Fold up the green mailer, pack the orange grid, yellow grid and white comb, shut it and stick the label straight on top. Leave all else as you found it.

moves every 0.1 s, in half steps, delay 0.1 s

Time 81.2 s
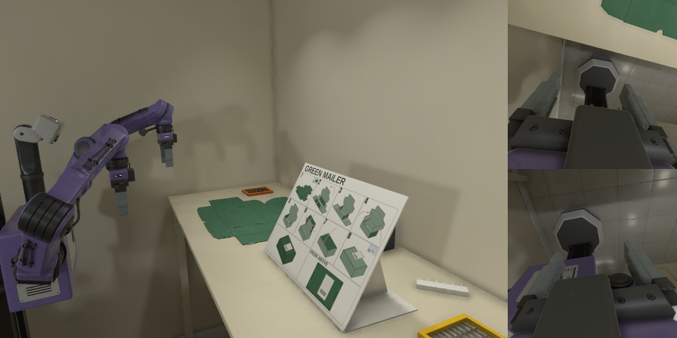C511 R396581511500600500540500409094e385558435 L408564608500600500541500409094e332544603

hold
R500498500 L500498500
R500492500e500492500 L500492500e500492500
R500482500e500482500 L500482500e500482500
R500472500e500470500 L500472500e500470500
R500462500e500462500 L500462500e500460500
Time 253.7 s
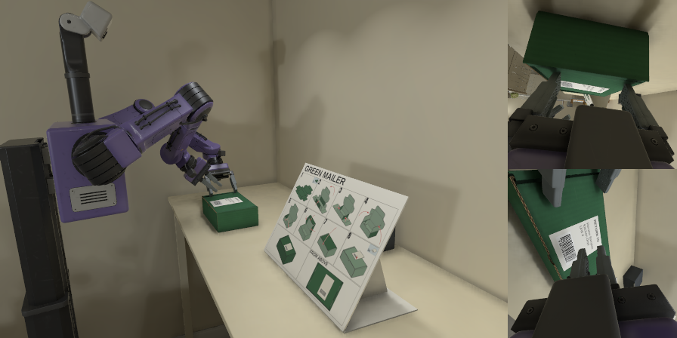C511 R465584579565572525567431526016e460502500 L466595601527570434593498536094e382510630

R582526551486500542495e529570500
R578542545489500535500e518576511
R571560539491498526500
R544562524495498515500
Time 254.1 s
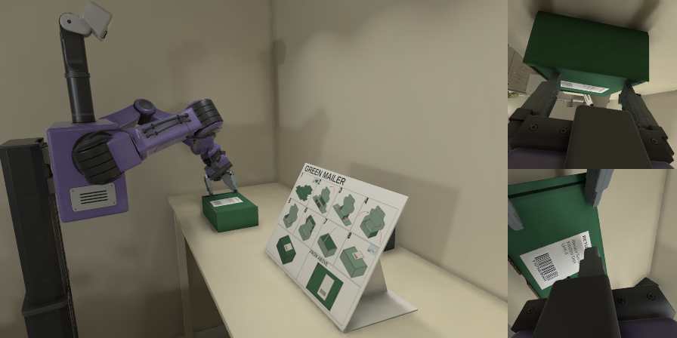C511 R478588587546587517581451531000e465513500 L466595601527570434593498536094e382510630

R512548510
R468528492
R434514478e503486493
R416508470
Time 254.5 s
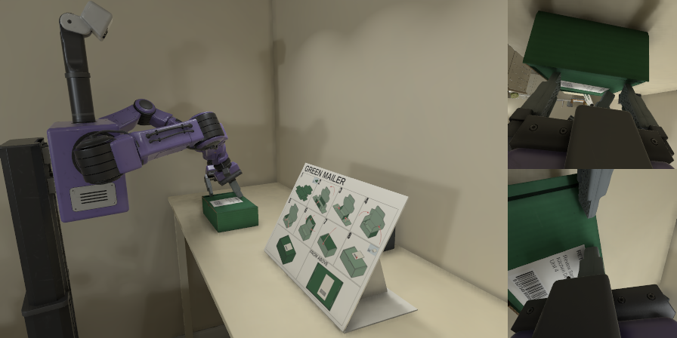C511 R482596590540590515584457533000e466520502 L466595601527570434593498536094e382510630

R407506465
R407506464
R411504465498500502500e492472500
R445484472e498476492
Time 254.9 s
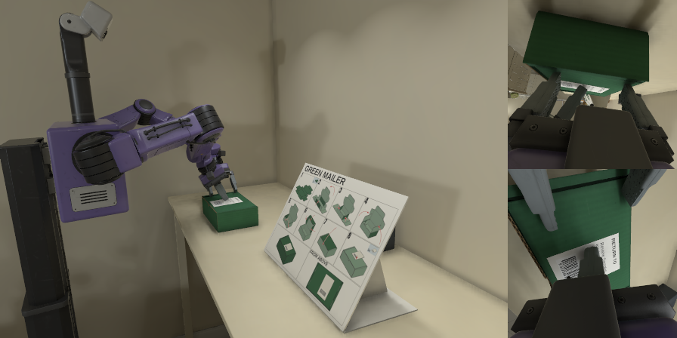C511 R467597584540590516584456533000e465515501 L466595601527570434593498536094e382510630

R488466482
R544462493
R582476500
R605488504e525516471
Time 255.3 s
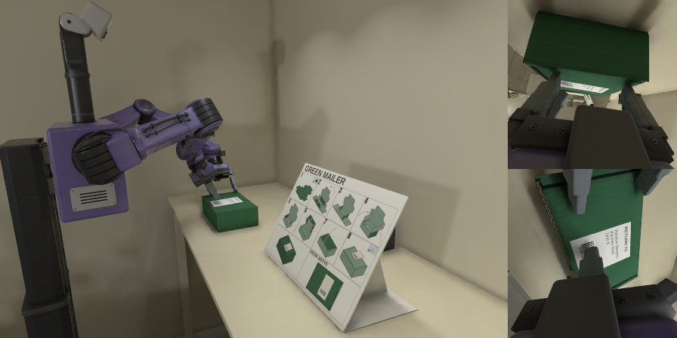C511 R462593580540590516584457533000e466511498 L466595601527570434593498536094e382510630

R611498506e525526473
R608512509e521536484
R596524511e515538491
R563532508
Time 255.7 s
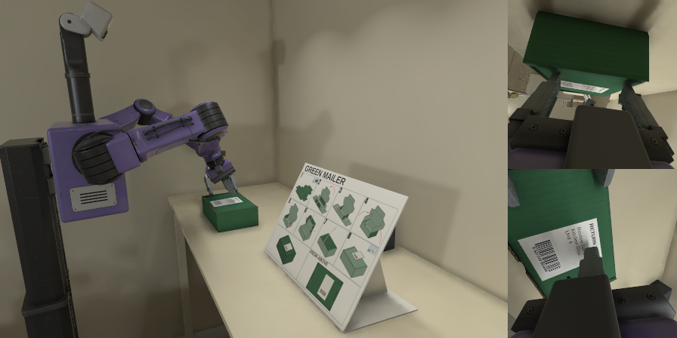C511 R479592581539591515584458533000e470514494 L466595601527570434593498536094e382510630

R520530500
R473522487
R436514476
R416508470e498474492
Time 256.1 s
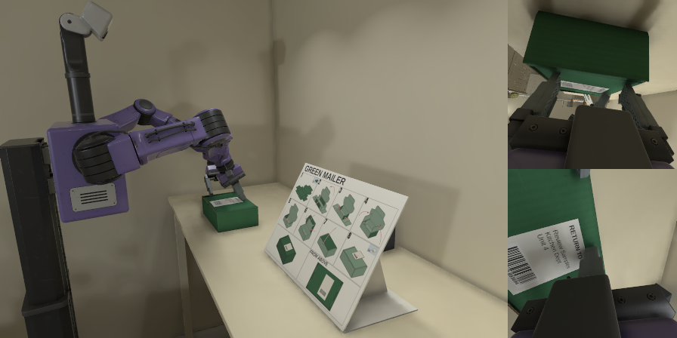C511 R485596581539591515584458533000e471518494 L466595601527570434593498536094e382510630

R407506465e495474497
R405506466e494476499
R412506467e491476504
R438506476
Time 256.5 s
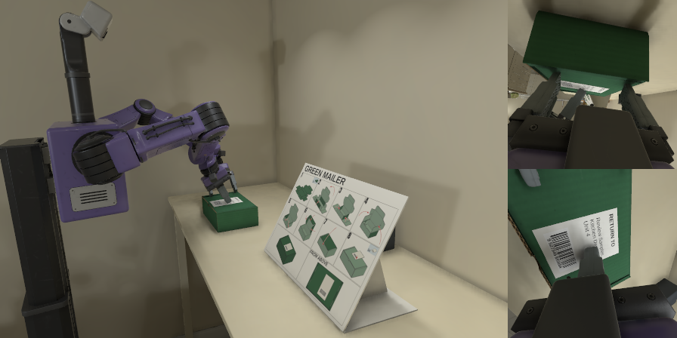C511 R470597575540590516584457533000e470513493 L466595601527570434593498536094e382510630

hold
hold
R498504500
hold
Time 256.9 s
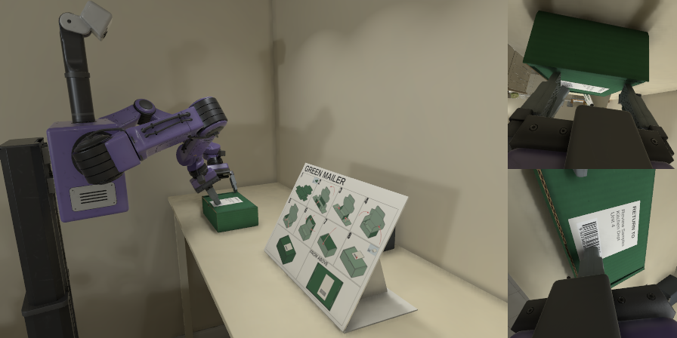C511 R462597572540590516584457533000e469511493 L466595601527570434593498536094e382510630

hold
R503462495498500502510 L498480500
R511422485498500502514e503458465 L496452503
R532408457500500500500e515450430 L490428512
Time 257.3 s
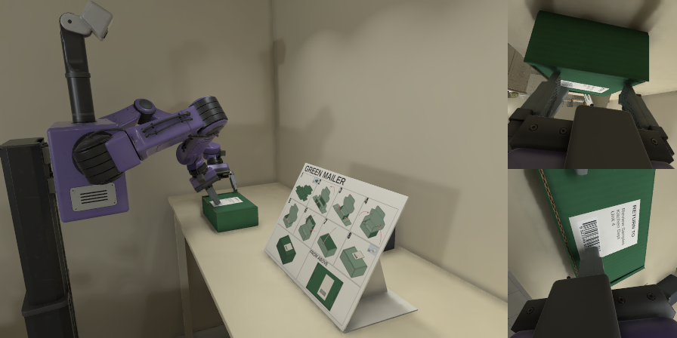C511 R463595571540591515584458533000e469510493 L466594601526570434593499536094e382510630

R548426423500500500526e527460401 L478424525
R563448398e531472382 L465434538
R572458392500500500531e527480372 L457448549
R574464391e521490369 L453458558
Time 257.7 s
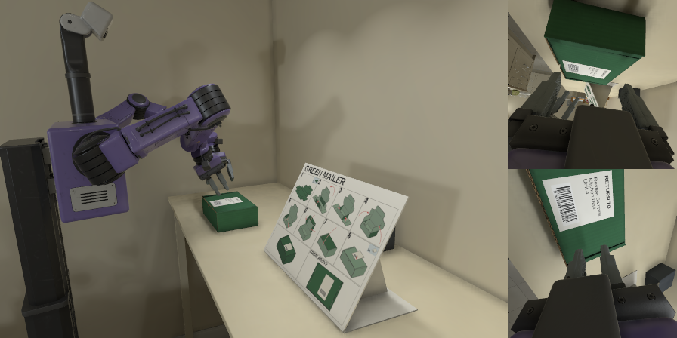C511 R470582559539590516584457533037e472503478 L462582606526571434593499536094e376504630

R574464391498500500512e514496365 L451460561
R572464390e505506364 L449458561
R568466393 L452460556
R548478423 L465472540
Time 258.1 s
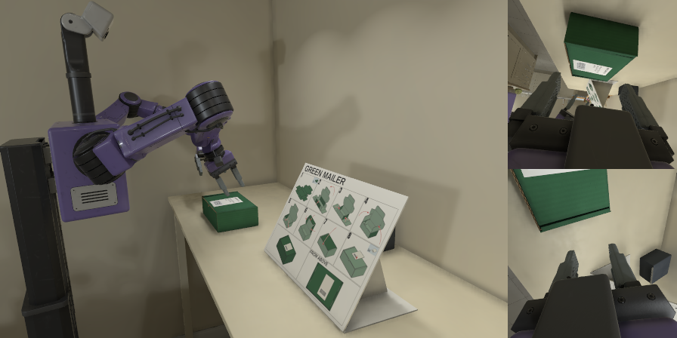C511 R483576541539591516584458534050e475502455 L453575616526570434593500536094e366502632

R526488458
hold
hold
hold
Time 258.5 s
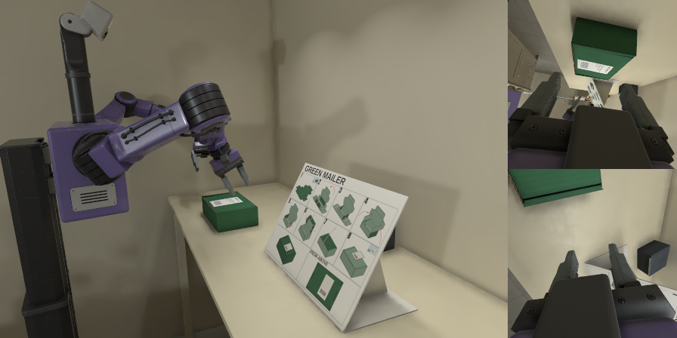C511 R487574533539591516584458533050e475503444 L450572620526571434593500536094e362501633

hold
hold
R502500498
R502500498
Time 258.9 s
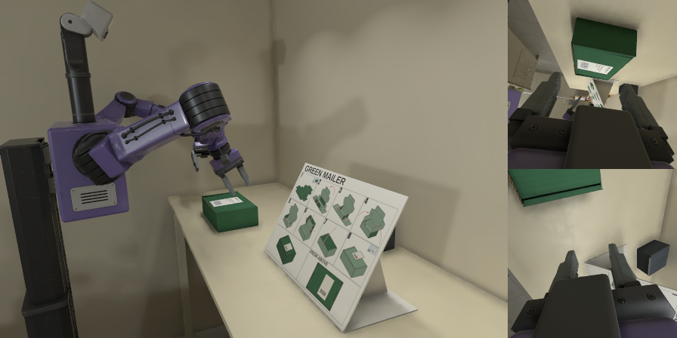C511 R487574533539591515584458533050e474503444 L450572620526571434593500536094e362501633

R500500498 L500500500
hold
L500498498
hold
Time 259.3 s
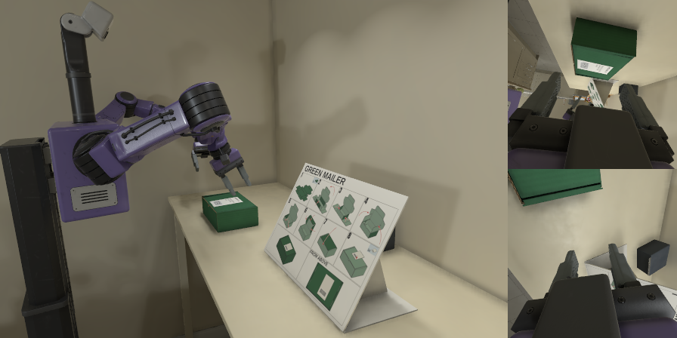C511 R487574533539591515584458533050e474503444 L450572620526570434593500536094e362501633

R500500498
hold
hold
hold
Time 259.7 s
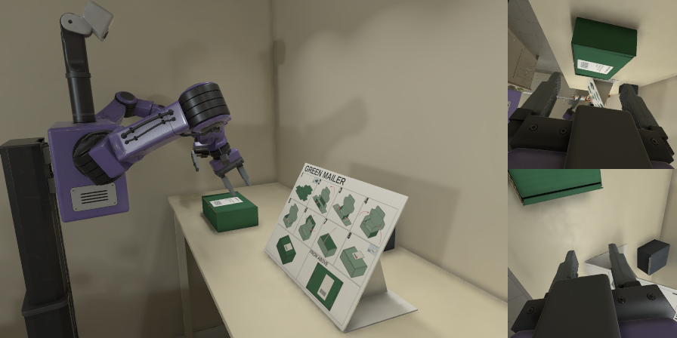C511 R487574533539591515584458533050e474503444 L450572620526570434593500536094e362501633

hold
hold
hold
hold
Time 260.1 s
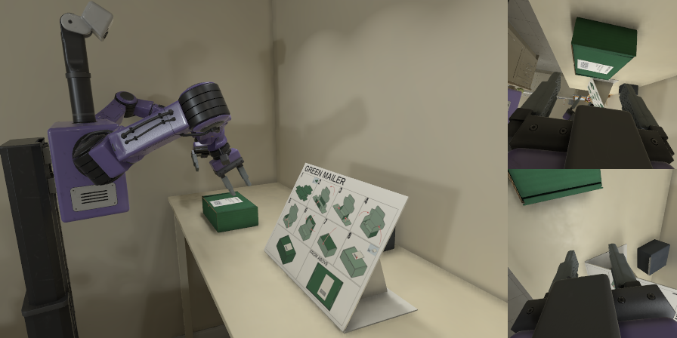C511 R487574533539591515584458533050e474503444 L450572620526571434593500536094e362501633

done
